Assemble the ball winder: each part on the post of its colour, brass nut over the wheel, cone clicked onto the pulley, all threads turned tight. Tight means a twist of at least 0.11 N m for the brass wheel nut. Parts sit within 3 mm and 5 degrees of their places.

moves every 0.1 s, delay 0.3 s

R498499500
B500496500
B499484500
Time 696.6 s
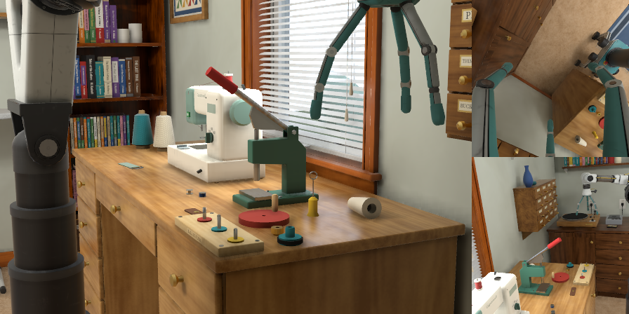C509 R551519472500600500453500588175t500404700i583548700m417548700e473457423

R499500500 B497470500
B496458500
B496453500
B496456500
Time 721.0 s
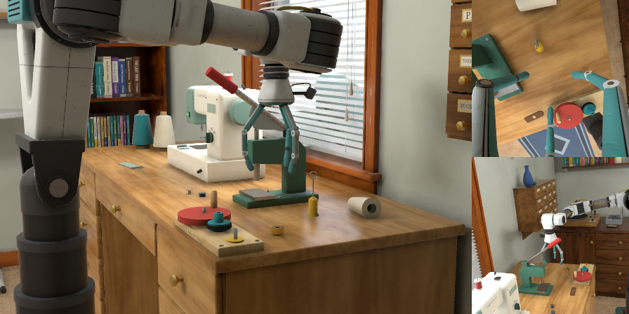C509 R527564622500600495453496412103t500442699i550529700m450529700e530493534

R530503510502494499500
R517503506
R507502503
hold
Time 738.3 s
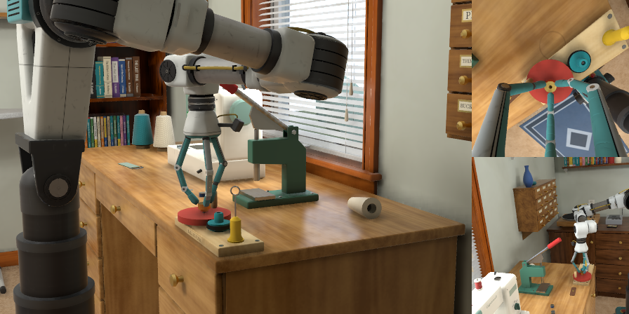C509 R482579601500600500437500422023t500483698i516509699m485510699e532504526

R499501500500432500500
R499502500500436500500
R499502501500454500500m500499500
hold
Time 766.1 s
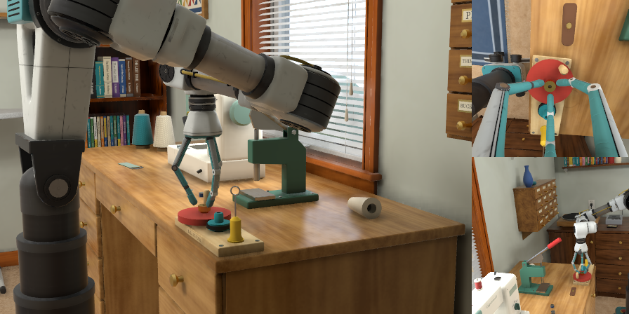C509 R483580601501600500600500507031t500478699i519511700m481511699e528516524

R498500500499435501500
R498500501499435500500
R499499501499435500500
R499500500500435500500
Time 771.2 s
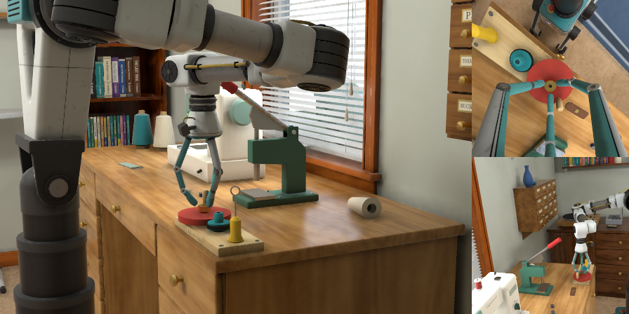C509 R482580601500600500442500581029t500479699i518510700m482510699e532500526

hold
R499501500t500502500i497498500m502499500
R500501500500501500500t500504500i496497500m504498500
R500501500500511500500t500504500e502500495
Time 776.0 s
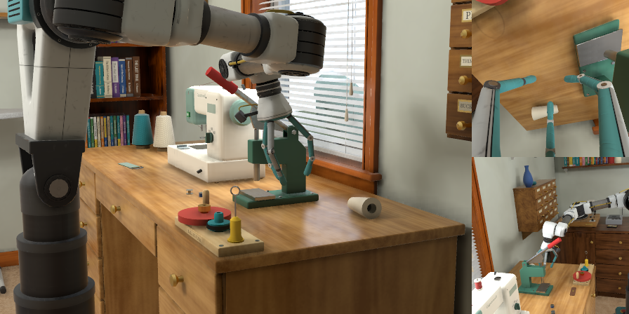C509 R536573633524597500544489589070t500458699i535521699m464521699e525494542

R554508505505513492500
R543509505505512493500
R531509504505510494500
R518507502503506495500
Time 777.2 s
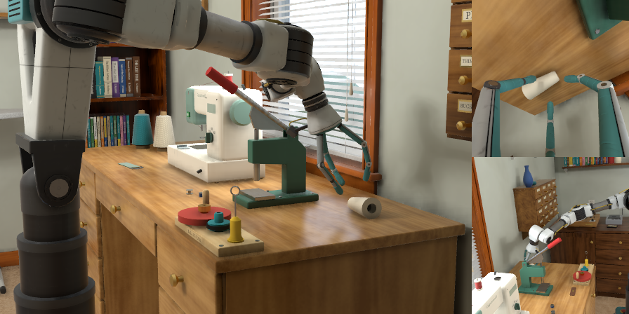C509 R570578637539592501564472572070t500458699i535521699m464521699e520499548

R509524500
R506520500
R504512499
hold
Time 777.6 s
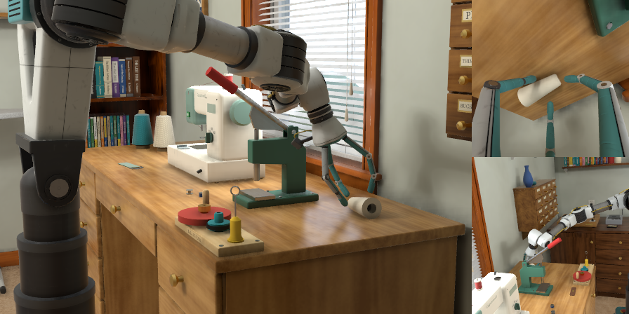C509 R574587637539592501564473572070t500458699i535521699m464521699e517502550

hold
hold
Rt500499500i490494500m511494501
Rt500513501m509495503
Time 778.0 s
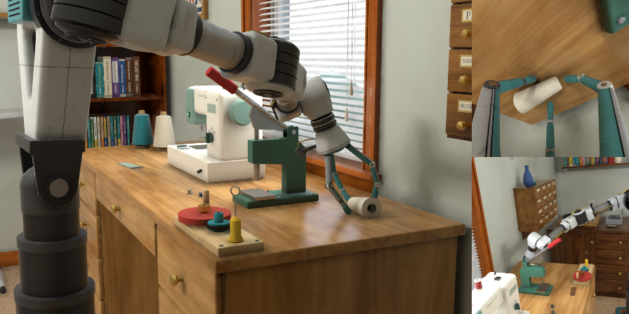C509 R575591637539592501564473572069t500459699i535521699m464521699e514504552

Rt500511501m509495502
Rt500508501m511494501
Rm513493499
Rm513492499
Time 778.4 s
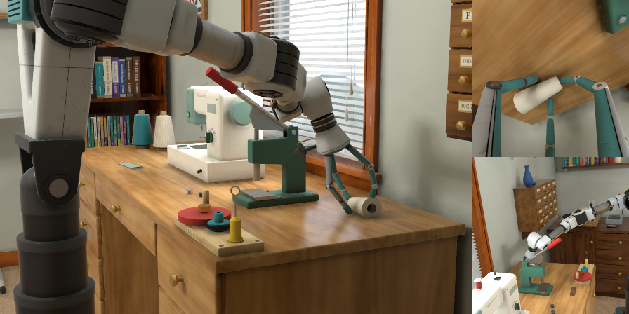C509 R575591637539592501564473572052t500466700i527516699m472516701e514505552

Rt500504500m513491498
Rt500506500i498500500m513491497
Rt500508500i497499500m511492497
Ri495499501m509492498
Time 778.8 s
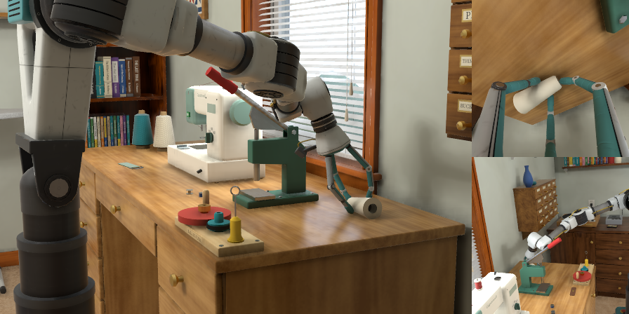C509 R575591637539592501564472572043t500468701i526515699m481512702e514505552

Ri494499500
Ri493499499m509490497
hold
R498498500
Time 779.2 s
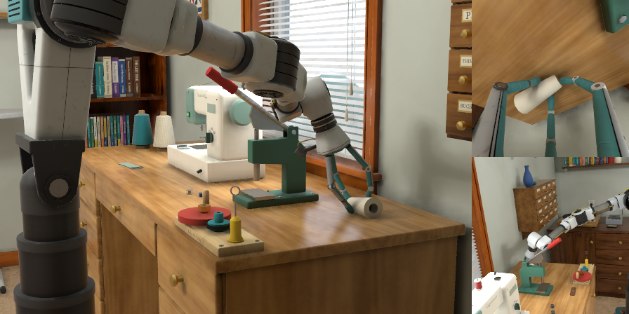C509 R575591637539592501564472572042t500469702i526515700m482512703e514505552

R495488499
R491477497501500501500
R483469492506499502500
R475468487512498504500e541501445
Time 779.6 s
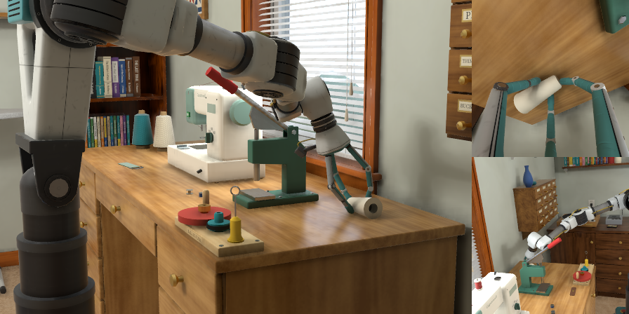C509 R575590637539592501564473572041t500469702i525515700m482512703e514505552

R466471483518498506500
R461473481521498508500
R457476481522497509500
R455479480522497510500
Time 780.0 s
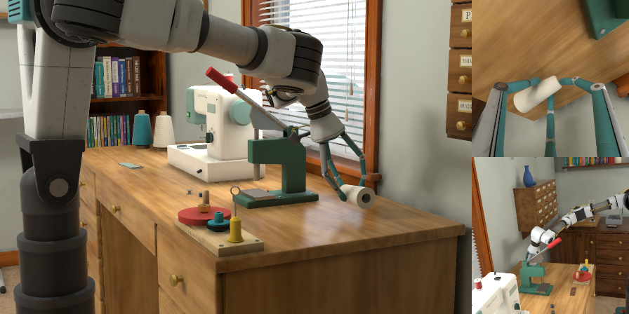C509 R569581635537593509563468571041t500469702i525515700m482511703e523502542

R454482480522496511500e515520432
R455483480522496511500e509521434
R455483479521496511500e504521435
R455484477521496511500e499523435
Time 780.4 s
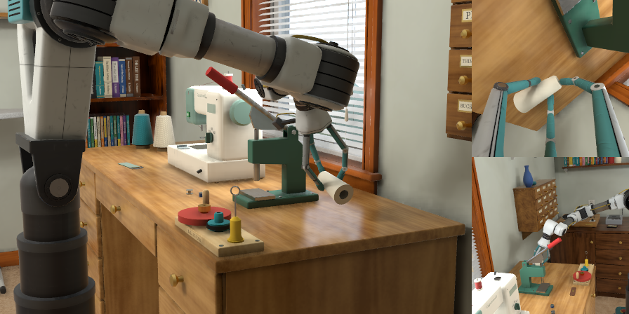C509 R557574631529591531565458564041t500469702i525515700m482511703e534508517

R457484475521496512500e494523434
R459485474521496512500e490522433
R460485472521496512500e486520432
R461485470521495512500
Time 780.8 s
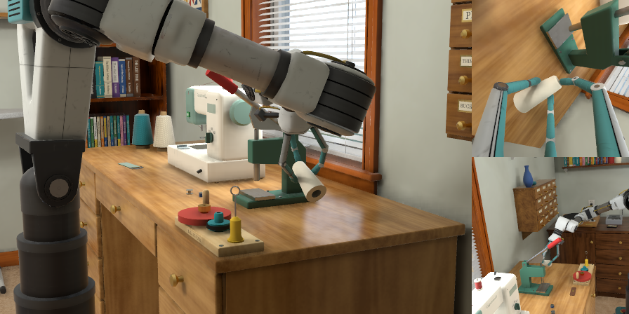C509 R539567625515581557568450553041t500469702i525515700m482511703e535515496

R462485468521495513500
R464486466520495513500
R466486465520494513500
R468486463520494513500e479490435
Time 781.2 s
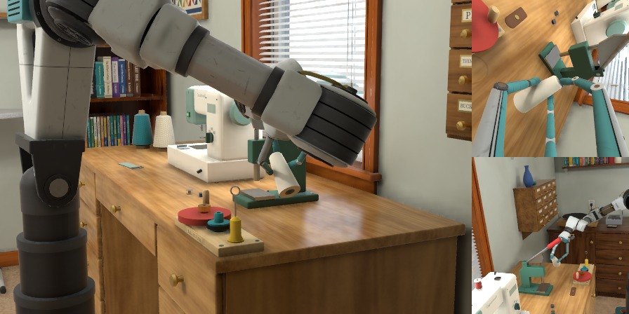C509 R525560616501565576573447544041t500469702i525515700m482511703e531523474

R469487462520493513500e482480438
R469487462519493513500e486471444
R469489463519493513500e493462454
R470491466518493513500
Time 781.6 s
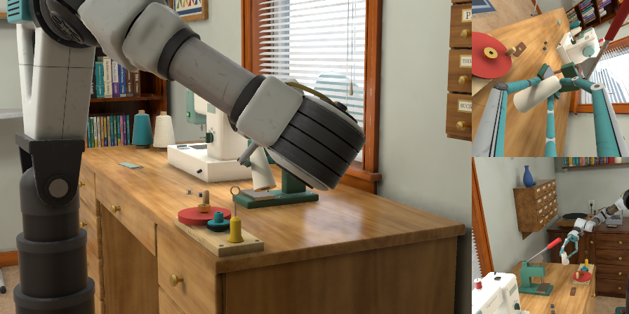C509 R512554605488544589578449536041t500469702i525515700m482511703e522526452

R471495465517493512500
R472500464516494512500
R473511466512495510500
R476524473508496506500
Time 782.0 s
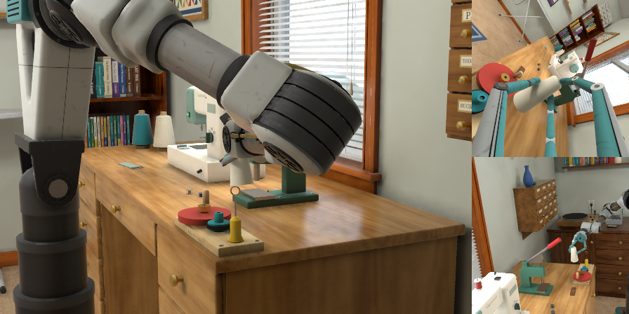C509 R502549592475520595583453532041t500469702i525515700m482511703e517517436

R482531484
R489532493
R494523499
R497513501
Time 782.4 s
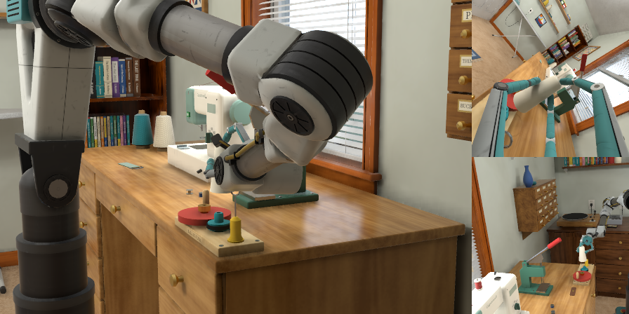C509 R494552581469505595586458530041t500469702i525515700m482511703e519506432

R498505501
hold
hold
hold
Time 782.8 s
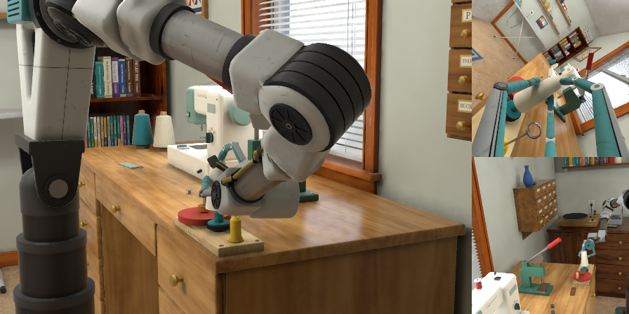C509 R492560580468504595585458530041t500469702i525515700m482511703e519510434

hold
hold
R498500502
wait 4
R498502501500500498500
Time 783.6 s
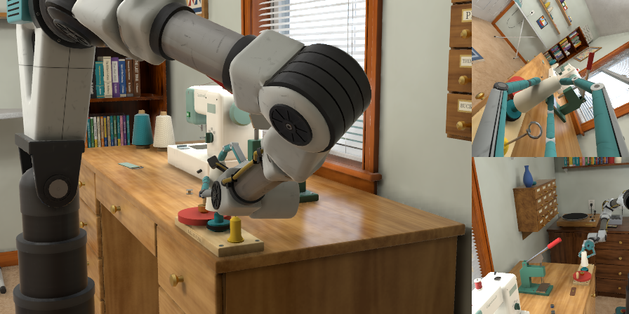C509 R492560580468504595585458530041t500469702i525515700m482511703e519510434

R498504501501500497500
R499506501
R499506501
R499507501500500499500
R498507501
R498507501
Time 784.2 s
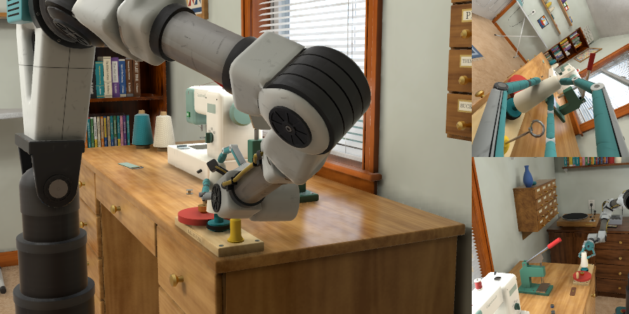C509 R492561580468504595584455530041t500469702i525515700m482511703e519510434

R498506501
R498506501
R498507501
R498507501
